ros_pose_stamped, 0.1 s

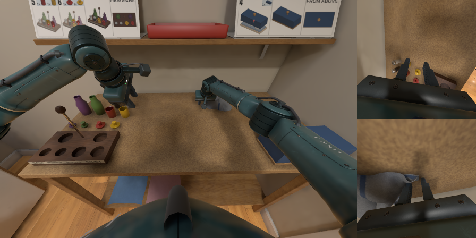R 747 -151 57, 53 -1 -85, 1 100 0, 24. L 484 165 245, 51 -3 -86, -86 5 -51, 35. Base. Head 0 41. Camera 113 0 476, 75 0 -66, 0 -100 0
right_pose: {position: {x: 0.7468, y: -0.1507, z: 0.0568}, orientation: {x: 0.005, y: 0.961, z: -0.002, w: 0.277}}
right_gripper: {position: 0.0242}
left_pose: {position: {x: 0.4841, y: 0.1655, z: 0.2445}, orientation: {x: -0.664, y: 0.700, z: -0.191, w: 0.181}}
left_gripper: {position: 0.0351}
base: {forward: 0.0000, left: 0.0000, turn_left: 0.000}
head: {pan: -0.001, tilt: 0.720}

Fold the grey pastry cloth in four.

right_pose: {position: {x: 0.7458, y: -0.1507, z: 0.0528}, orientation: {x: 0.005, y: 0.961, z: -0.002, w: 0.277}}
right_gripper: {position: 0.0202}
left_pose: {position: {x: 0.4847, y: 0.1653, z: 0.2446}, orientation: {x: -0.664, y: 0.700, z: -0.191, w: 0.181}}
base: {forward: 0.0000, left: -0.0002, turn_left: 0.000}
head: {pan: 0.001, tilt: 0.720}
